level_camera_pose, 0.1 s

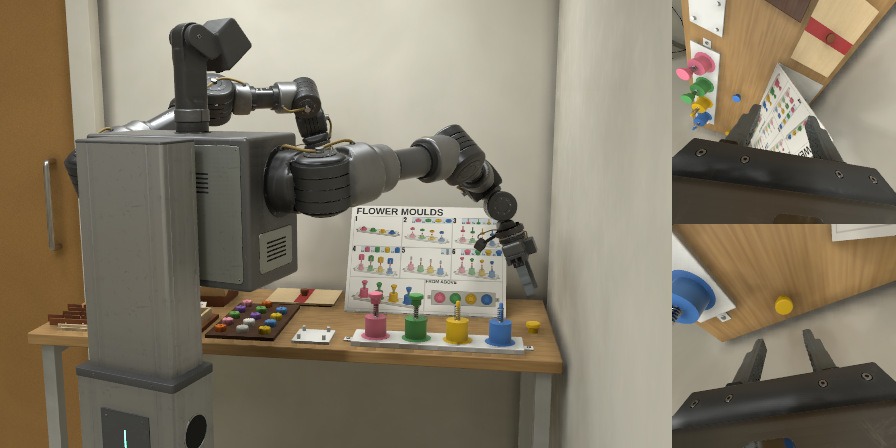R 463 460 1758, 36 93 -13, 33 0 94, 52. L -12 273 1975, 25 97 1, -5 0 100, 63. Base. Camera 574, 0 17 99, 100 1 0
R616615690536593487533500594052 L497568744525597501495500600063 B500500500

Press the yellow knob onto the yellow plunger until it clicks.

R618626690541590490525499597052
